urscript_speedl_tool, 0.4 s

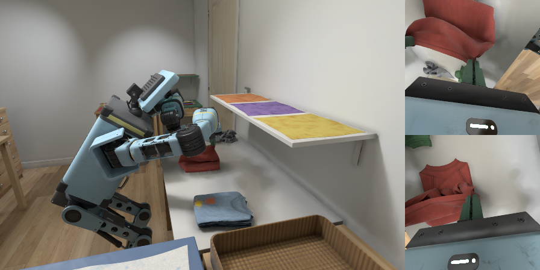R 52 460 1194, 14 90 41, 98 -19 9, 3. L -116 464 1171, 24 88 42, -96 28 -5, 3. Base. Camera 598, 0 33 95, 100 1 0

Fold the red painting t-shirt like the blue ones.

speedl(in_tool([0.047, 0.026, -0.074, -0.02, 0.11, 0.01]), a=5) # right
rq_move(244) # right
speedl(in_tool([-0.050, -0.037, -0.068, -0.02, -0.10, 0.04]), a=5) # left
rq_move(245) # left
set_base([0.000, 0.000, 0.000])
